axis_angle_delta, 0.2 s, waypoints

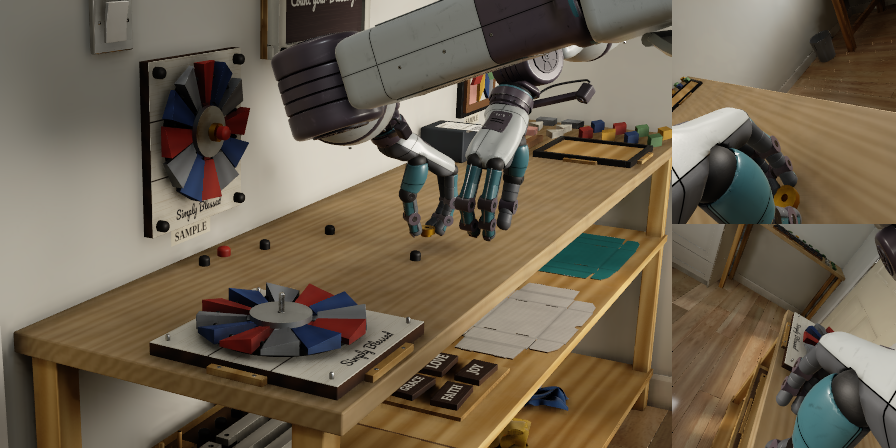R 451 -35 118, 0 0 -100, -11 99 0, 40, tips 22 27 153, 29 88 155, 6 89 155. L 680 -176 43, 0 0 -100, 26 97 0, 20, tips 22 -36 153, 34 -77 155, 9 -76 154. Base. Camera -402 1255 531, 65 -72 -27, -74 -67 2

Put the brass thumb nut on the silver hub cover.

right position: 0.0 0.0 0.0; gripper: 4.0; thumb: 0.0 0.0 0.0; middle: 0.0 0.0 0.0
left position: -0.1 0.7 0.1; gripper: 0.5; thumb: 0.1 -1.2 -0.3; index: -0.1 0.7 -0.2; middle: 0.0 0.5 -0.2
base: 0.0 0.0 0.0
